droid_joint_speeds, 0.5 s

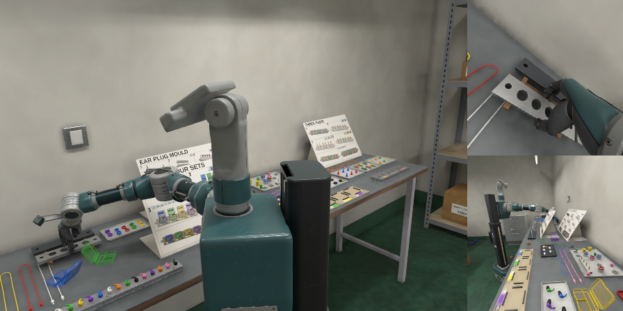R joints 84 56 -95 62 56 -63 71, 663 -498 28, 0 0 -100, 61 -79 1, 46, tips 15 17 124, 23 78 125, 6 78 125, -10 40 62, -21 40 56. Torso joints 605. Base. Camera 52 630 668, -1 -96 -27, -100 2 -5

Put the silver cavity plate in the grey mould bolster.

[0.24, 0.06, 0.13, 0.15, 0.02, -0.33, -0.13, 0.68, 0.000, 0.003, -0.001, 0.000, 0.000, 0.000, 0.000, 0.000, 0.000, 0.000, 0.002, -0.008, -0.002, 0.001, -0.006, -0.001, 0.000, 0.000, 0.000]
